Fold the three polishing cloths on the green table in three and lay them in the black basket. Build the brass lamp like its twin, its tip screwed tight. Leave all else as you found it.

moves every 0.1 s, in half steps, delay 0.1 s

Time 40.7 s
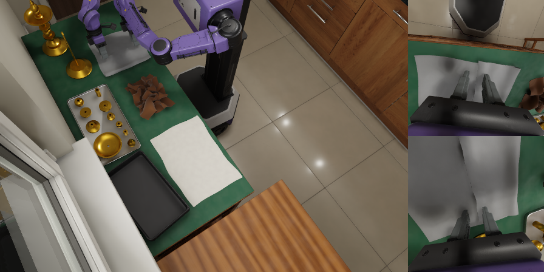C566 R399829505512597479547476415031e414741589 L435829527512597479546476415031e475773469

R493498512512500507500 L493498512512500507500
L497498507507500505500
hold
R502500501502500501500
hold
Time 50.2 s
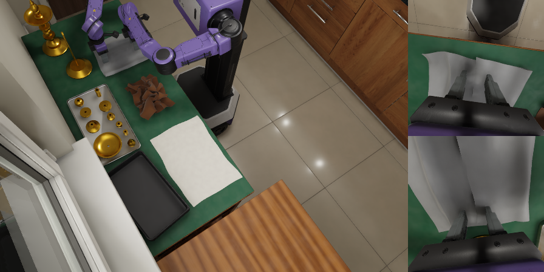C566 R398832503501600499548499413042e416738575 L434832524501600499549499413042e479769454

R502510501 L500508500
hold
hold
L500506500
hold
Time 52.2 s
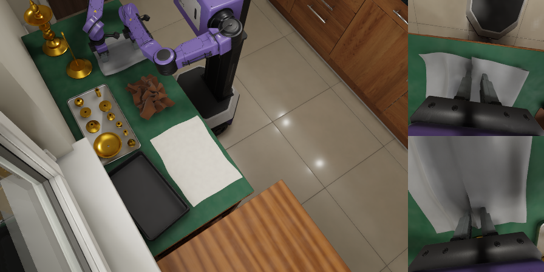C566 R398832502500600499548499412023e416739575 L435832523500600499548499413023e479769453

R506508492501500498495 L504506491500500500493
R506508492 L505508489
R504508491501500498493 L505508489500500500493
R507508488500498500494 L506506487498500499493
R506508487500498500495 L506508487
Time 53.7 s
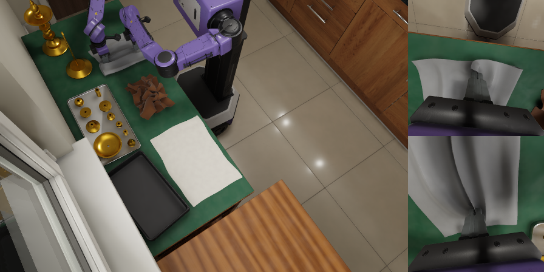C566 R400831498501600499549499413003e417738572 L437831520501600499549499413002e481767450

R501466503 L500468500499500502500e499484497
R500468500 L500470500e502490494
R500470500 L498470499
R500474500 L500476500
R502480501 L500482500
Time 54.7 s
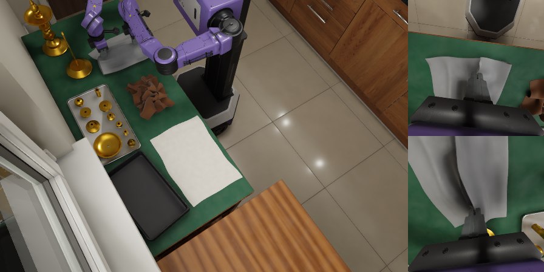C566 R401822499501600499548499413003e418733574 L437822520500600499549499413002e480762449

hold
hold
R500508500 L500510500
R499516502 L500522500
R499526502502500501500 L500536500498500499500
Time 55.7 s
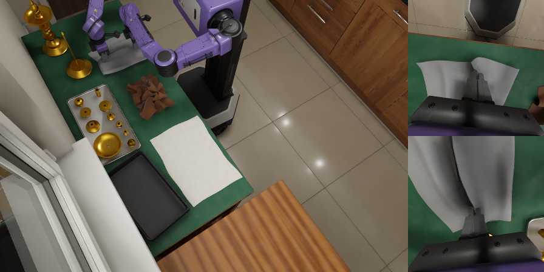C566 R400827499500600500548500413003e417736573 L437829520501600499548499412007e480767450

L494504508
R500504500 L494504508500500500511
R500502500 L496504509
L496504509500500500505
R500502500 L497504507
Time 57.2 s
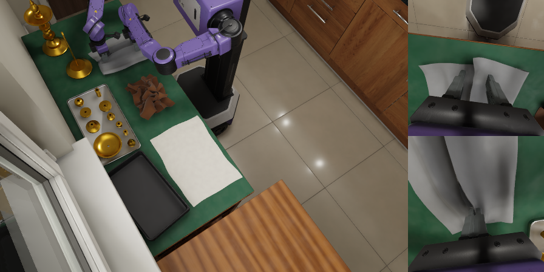C566 R400829499500600500548500413003e417737573 L435832523501600499548498412048e479768453

hold
hold
hold
hold
hold
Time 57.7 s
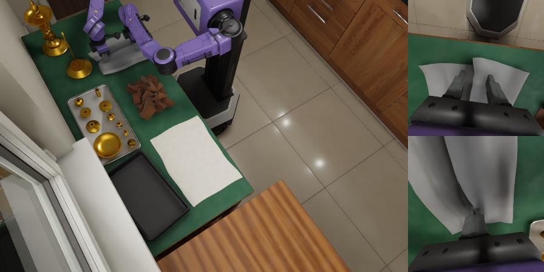C566 R400829499500600500548500413003e417737573 L435832523501600499548499412048e479768453

hold
L500506500
hold
hold
hold
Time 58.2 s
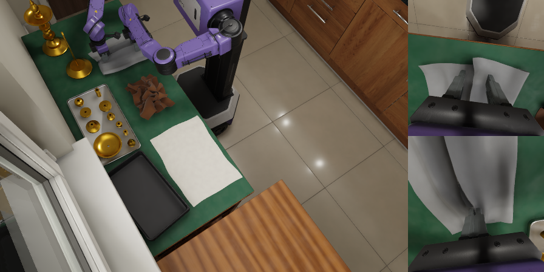C566 R400829499500600500548500413003e417737573 L435832523501600499548499412048e479768453

L500506500500500500495
hold
hold
hold
L500506500500500500494
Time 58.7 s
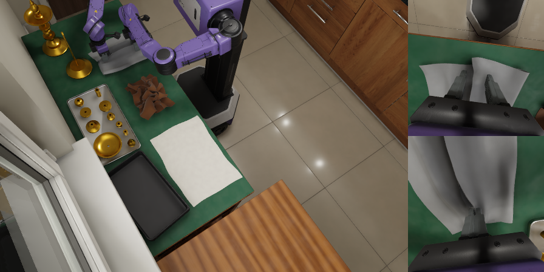C566 R400829499500600500548500413003e417737573 L435832523501600499548499412044e479768453

hold
hold
hold
L500506500500500500494
hold
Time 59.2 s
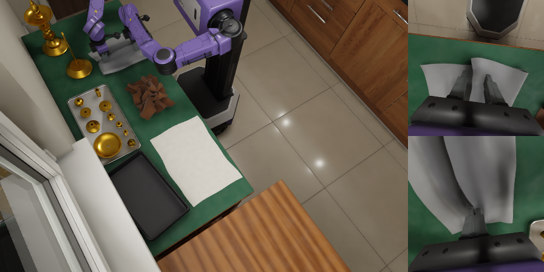C566 R400829499500600500548500413003e417737573 L435832523501600499548499412039e479768453

hold
hold
L500506500500500500495
hold
hold
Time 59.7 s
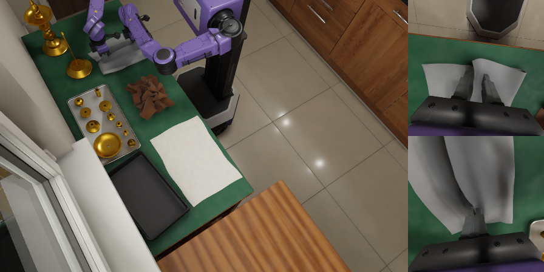C566 R400829499500600500548500413003e417737573 L435832523501600499548499412029e479768453

hold
L500506500500500500494
hold
hold
hold
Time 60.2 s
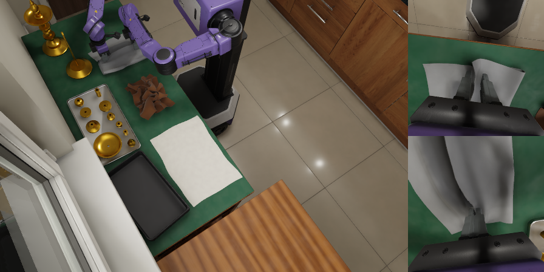C566 R400829499500600500548500413003e417737573 L435832523501600499548499412024e479768453

L500506500500500500494
hold
hold
hold
L500506500500500500494
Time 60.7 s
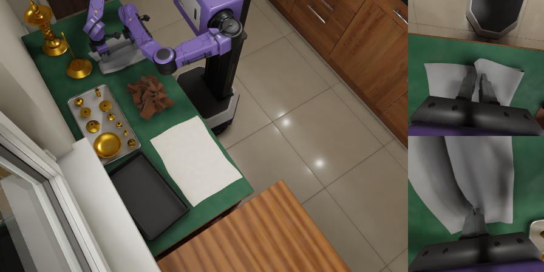C566 R400829499500600500548500413003e417737573 L435832523501600499548499412019e479768453

hold
hold
hold
L499506502500500500493
L499506502500500500493
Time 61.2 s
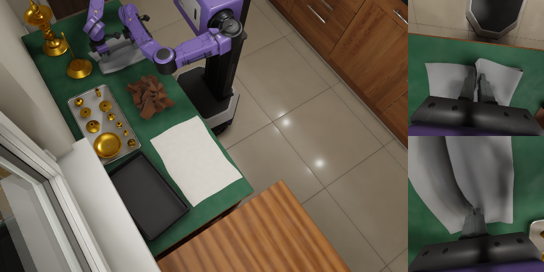C566 R400829499500600500548500413003e417737573 L435832523501600499548498412014e479768453

hold
hold
L499504502
hold
L499506502
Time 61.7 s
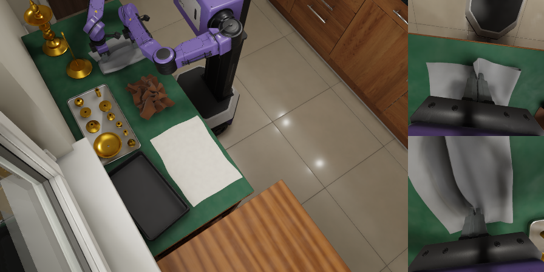C566 R400829499500600500548500413003e417737573 L435832523501600498548498412006e479767453

hold
hold
hold
hold
hold
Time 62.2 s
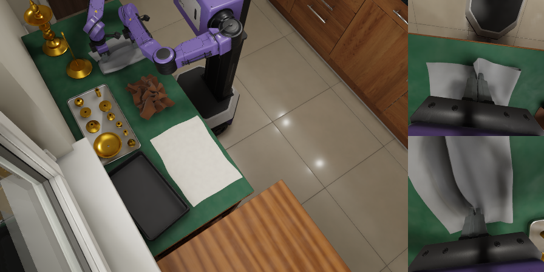C566 R400829499500600500548500413003e417737573 L435832523501600498548498412006e479767453

L499504502
hold
L499506502
hold
hold
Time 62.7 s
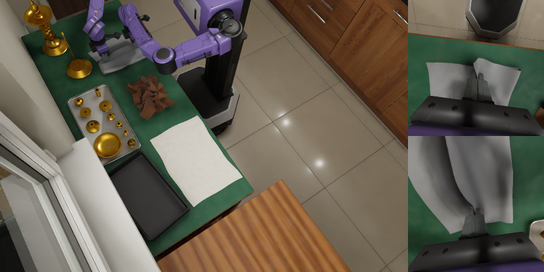C566 R400829499500600500548500413003e417737573 L435832523501600498548498412006e479767453

hold
L499504502
hold
L499506502
hold
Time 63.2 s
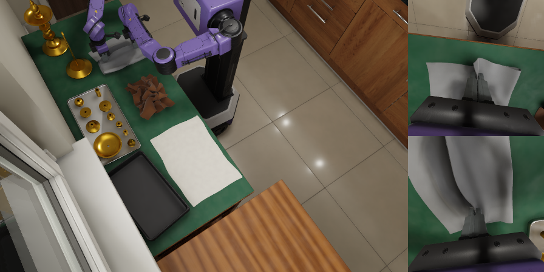C566 R400829499500600500548500413003e417737573 L435832523501600498548498412006e479767453

hold
hold
L499504502
hold
L499506502
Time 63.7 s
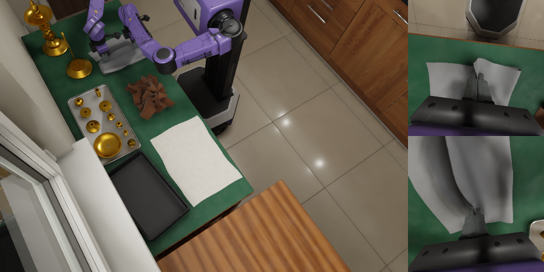C566 R400829499500600500548500413003e417737573 L435832523501600498548498412006e479767453

hold
hold
L499504502
hold
L499506502
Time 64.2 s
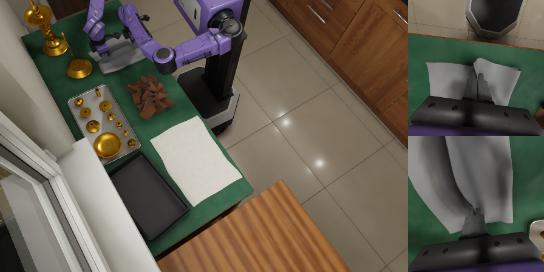C566 R400829499500600500548500413003e417737573 L435832523501600498548498412006e479767453

hold
hold
L499504502
hold
L499506502
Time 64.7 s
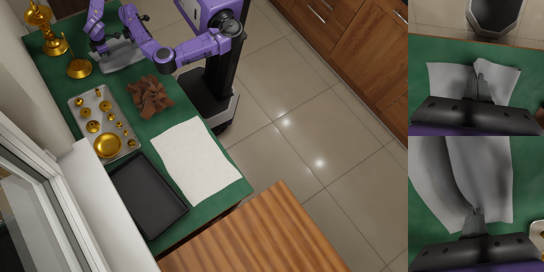C566 R400829499500600500548500413003e417737573 L435832523501600498548498412006e479767453

hold
hold
L499504502
hold
L499506502
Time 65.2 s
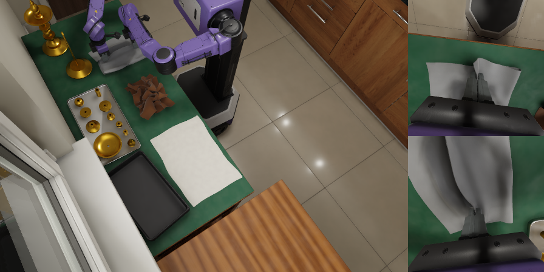C566 R400829499500600500548500413003e417737573 L435832523501600498548498412006e479767453

hold
hold
L499504502
hold
hold
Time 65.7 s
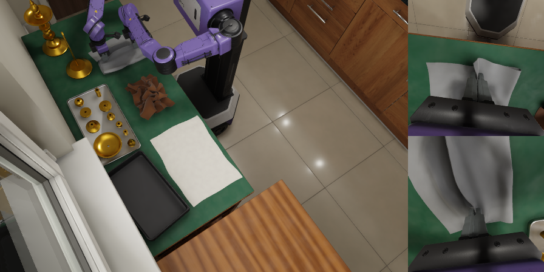C566 R400829499500600500548500413003e417737573 L435832523501600498548498412006e479767453

L499506502
hold
hold
L499504502
hold
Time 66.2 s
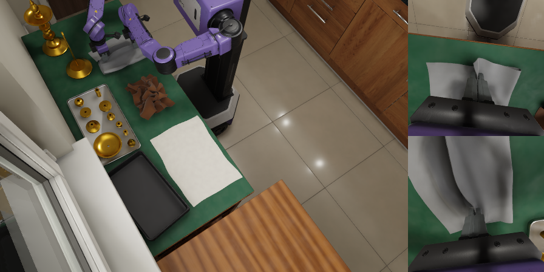C566 R400829499500600500548500413003e417737573 L435832523501600499548498412006e479767453

hold
hold
R499496502 L499498502
R499490502 L500490500502500501500
R499484502 L501480498
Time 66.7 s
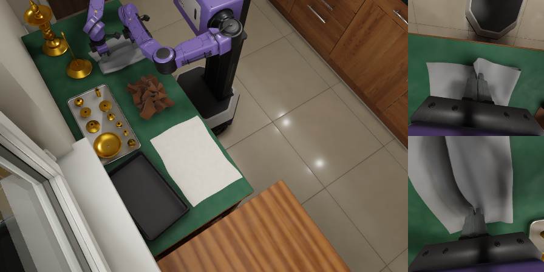C566 R400829499500600500548500413003e417737573 L435832523501600499548498412005e479767453

R499478502502500501500 L502470496501500503495
R499476502 L504464495501500503500
R499474502 L504464495e502482490
R498476504 L502464494e505488489
R498476504 L503466497502500501500e504488491
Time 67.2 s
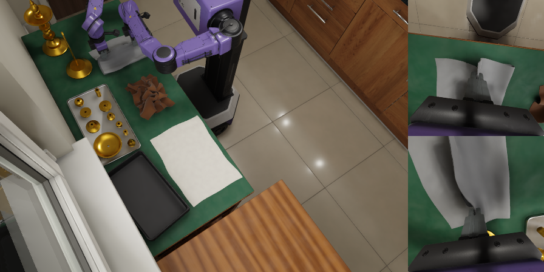C566 R400824499500600500549500413003e418735574 L436826522500600500548500412003e479763451

R498480504 L503470499
R499486502 L503480499
R500492500 L501488498
hold
hold
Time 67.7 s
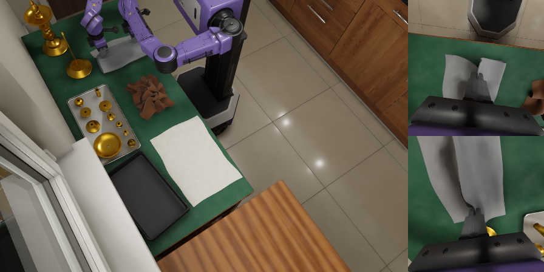C566 R400820500500600501548501413003e418732575 L436820522499600500548501412003e480760450

hold
R502484501 L500484500
R502466501499502502500 L500466500
R502442501 L500442500e499466497
R502428501e506480511 L501428498499500497500e500460500
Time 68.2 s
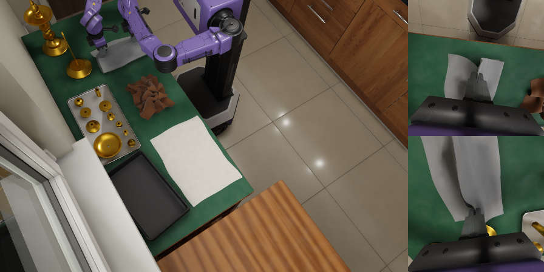C566 R400818500500600500548500412003e418731575 L436818521499600500548501412003e480758450

R502420501498504499500e516462513 L502420494499504497500e501456498
R501420503498510499500e518462514 L504420491499510497500e502454494
R501420507500520500500 L511420479500518500500e511458485
R502424510501526498500 L520426469500526500500e517466475
R502442512500532500500 L524442460500532500500
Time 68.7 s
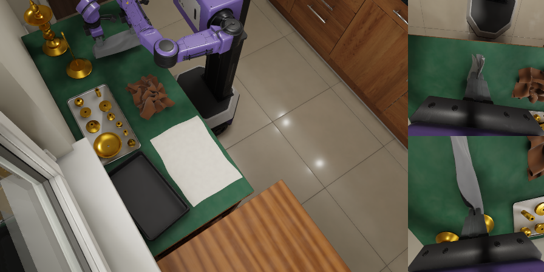C566 R400801501499600499543500410003e421723579 L437801520500600500544500410003e481749448

R502464510500534500500 L525466458498534499500
R502484510500536500500 L521482457498536499500
R504492511501536498500 L517492455499536497500e521514466
R507496509501538498500 L515496454501538498500
R511496509500538500500 L515496454501538498500
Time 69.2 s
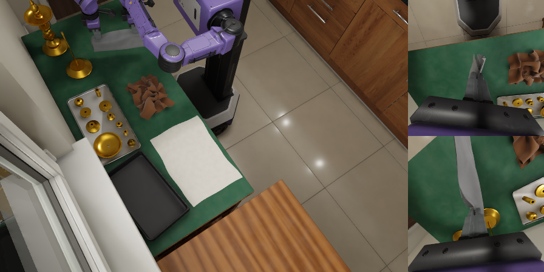C566 R400793503499600499519500402003e423719582 L441793511500600500520500402003e486747440

R511494509500538500500 L514496454500538500500
R511494509500538500500 L514494454498538499500
R512494507500538500500 L510494456498538499500e523522471
R514494508500538500500 L508494456498538499500
R517494507500536500500 L505496454500538500500
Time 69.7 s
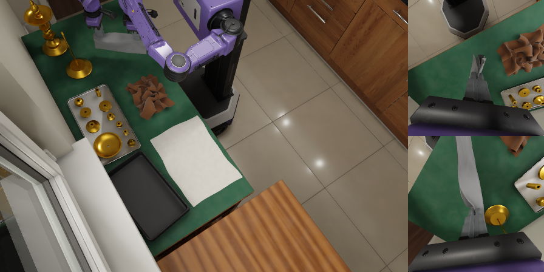C566 R403792505500600500490500401003e424717584 L444792501500600500491500400003e491751433

R518494508500536500500 L505496454500538500500
R518494508500538500500 L502494455500538500500
R518494508500538500500 L501494457500536500500
R520494509500538500500 L499494458500536500500e519518482
R521494507501538498500 L499494458500536500500e520522485
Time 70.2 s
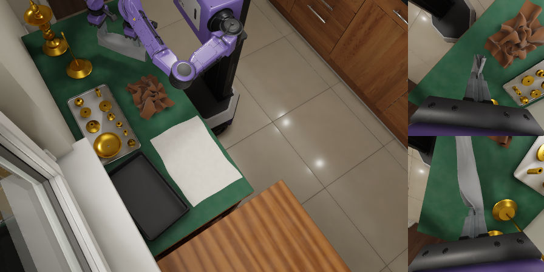C566 R407791506499600500462499408003e425716586 L445791491500600501463501407003e497755427

R524494506500538500500 L497494457498538499500e517522486
R526492505500538500500 L497492457498538499500
R529494504500536500500 L495494461498538499500
R527492503500538500500e507484503 L492494462500538500500
R528494501501538498500e508484501 L492494464500538500500
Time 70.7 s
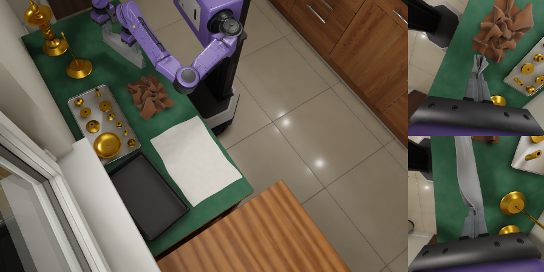C566 R412789508499600500437499422003e427714588 L444789482500600500438500422003e500759424

R530496500500538500500 L490494463500538500500
R531496498500536500500 L490496463500536500500e513498490
R531494498498536499500 L489494465500536500500e513492490
R527494499498530499500 L492494473499530502500e513490490
R520496498498524499500 L493496480499522502500e509492493
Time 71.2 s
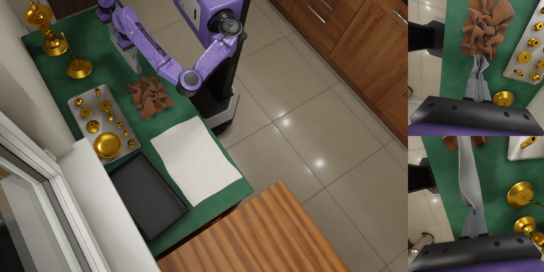C566 R418788508499600500418499443003e428711588 L442788473501600500418501442003e503760422

R512498498 L496498489499512502500
L498500495500506500500
hold
L500500500
hold
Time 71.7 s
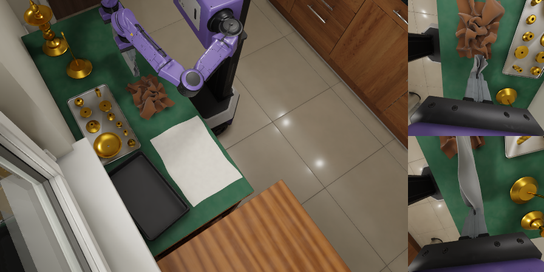C566 R421788507500600499412499452003e429710588 L441788471500600500413500451003e504759422

hold
hold
hold
hold
hold
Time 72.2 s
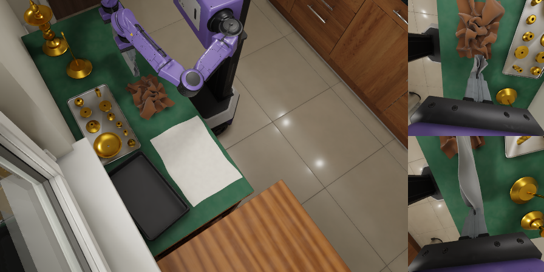C566 R421788507500600499412499452003e429710588 L441788471500600500413500451003e504759422

hold
hold
B499500503
B494500515
B486500534
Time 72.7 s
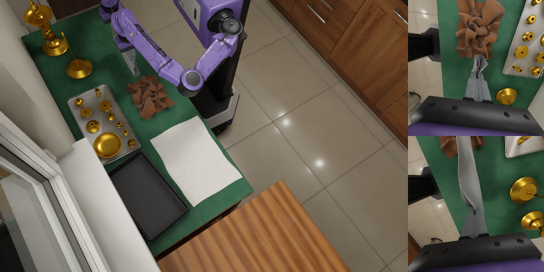C566 R421788507500600499412499452003e429710588 L441788471500600500413500451003e504759422

R505498498 L505498498 B479499552
R510496498 B474499563
B473498565
B476499557
B483499543
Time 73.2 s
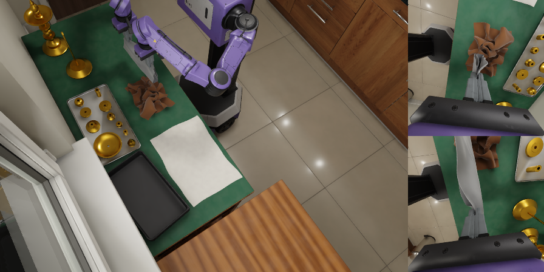C566 R438788494500600499422499438003e431710576 L464788462500600500422500437003e534759425

B491500522
B497500509
R494502501 L494502501 B500500507
B500500515
B500500525
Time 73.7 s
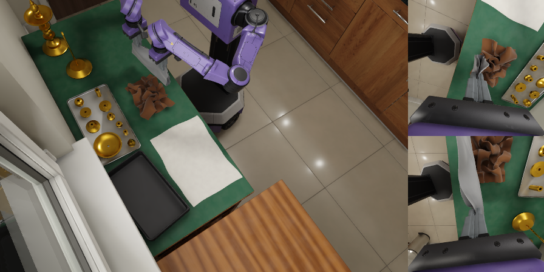C566 R446788489500600499428499431003e433710569 L475788459500600500428500431003e549759428

R504498498502500501500 L504498498 B500500533
B500500540
B500500547
B500500554
B500500561
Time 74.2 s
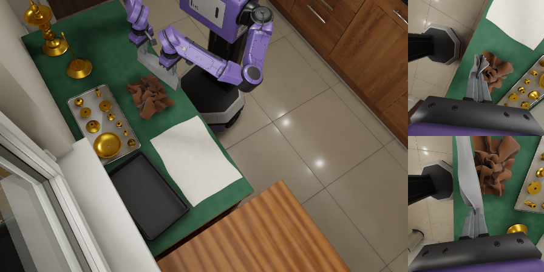C566 R455788478500600500436500423003e432710556 L487788452500600500437500423003e563759429

R503500500 L503500500 B500500567
L503500500500498500500 B500500572
B500500577
B500500581
B500500584
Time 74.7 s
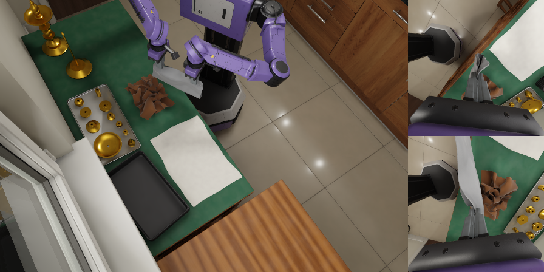C566 R475788459500600500456500410003e434710530 L512788441500600500457500410003e592759438

R503498501 L503498501 B500500587
B500500589
B500500590
B500500590
R500500500 B500500590
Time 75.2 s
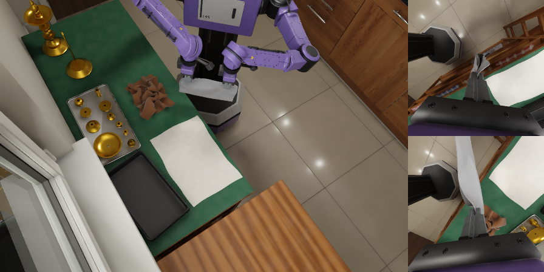C566 R506788443500600500485500401003e447710498 L548788437500600500487500401003e625759458

B500500590
L500500500 B500500588
B500500585
B500500581
B500500578
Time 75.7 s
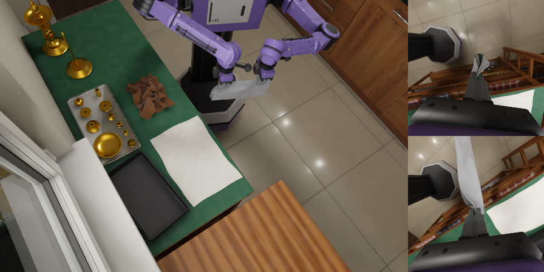C566 R542788437500600500516500401003e468710471 L583788444500600500518500402003e650759488

B500500573
B500500568
B500500562
L498500499 B500500556
R498498499 B500500548
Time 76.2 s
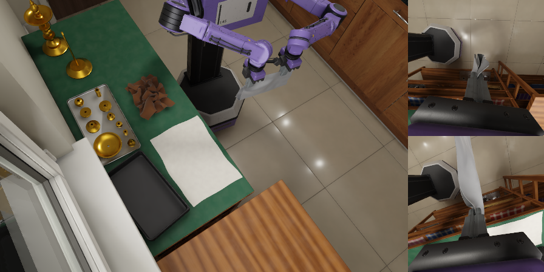C566 R571788441500600499540500409003e491710455 L609788458500600500542500409003e663759517

B500500541
R496500498 B500500534
B500500526
L498500499 B500500518
R496500498 L496498498 B500500510
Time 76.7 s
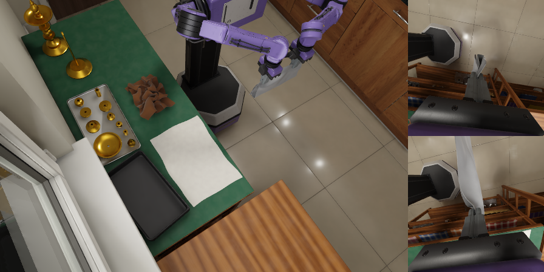C566 R586788446500600499553500415003e505710449 L621788468500600500554500416003e666759533

B502500504
L498498499500502500500 B508500500
R500500500 B518500499
B529500499
B538500500
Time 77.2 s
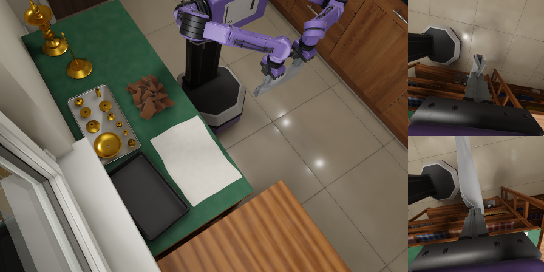C566 R588787444500600499554499416003e508710446 L623787467500600500555500416003e668759533

L503504495 B547500500
B555500501
B561500501
B566500501
B571500501
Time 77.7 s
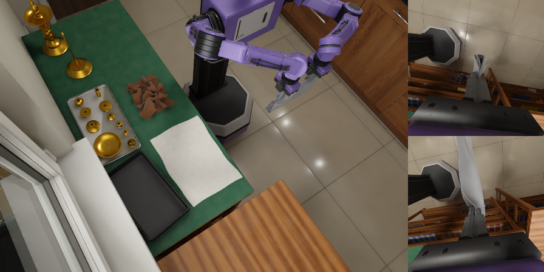C566 R602788424500600499554499416003e521710425 L637787447500600500555500416003e682759513

B574500501
R501500498 B575500501
B574500500
B573500501
B569500501
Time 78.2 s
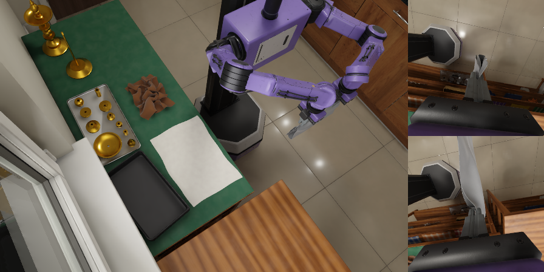C566 R623788393500600500555500416003e542710395 L658788416500600500555500416003e702759482

B565500501
B559500500
B553500500
B544500501
B535500501
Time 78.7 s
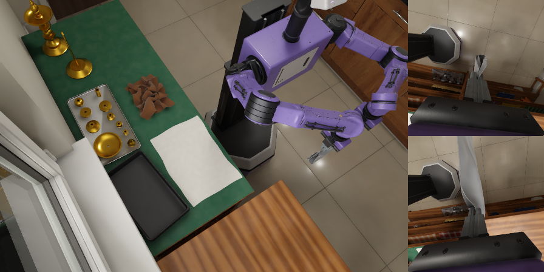C566 R641788366500600500555500416003e559710368 L675788389500600500555501416003e719759456

B526500500
B516500500
B506500499
B501500495
B501500488
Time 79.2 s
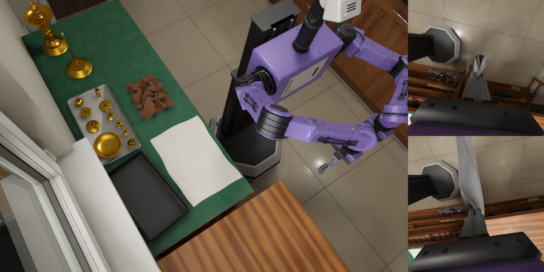C566 R647788356500600500555500416003e566710358 L682788379500600500555501417003e726759446

B502500480
B503500472
B504500464
R496500498 L498500499 B505500457
B506500450
